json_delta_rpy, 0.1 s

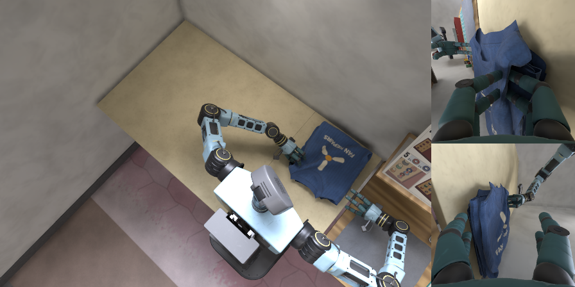R 381 -252 112, -4 96 -27, -1 27 96, 112, tips 19 -66 131, 19 66 131, -19 66 131, -19 -66 131. L 394 28 52, 4 -85 -52, -3 52 -85, 2, tips 19 11 128, 19 -7 127, -19 -9 128, -19 9 128. Base. Camera -130 -109 1700, 18 29 -94, 69 -72 -9

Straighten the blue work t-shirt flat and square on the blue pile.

{"left": {"position": {"x": -0.5, "y": -2.2, "z": -0.2}, "grip": 0.00}}
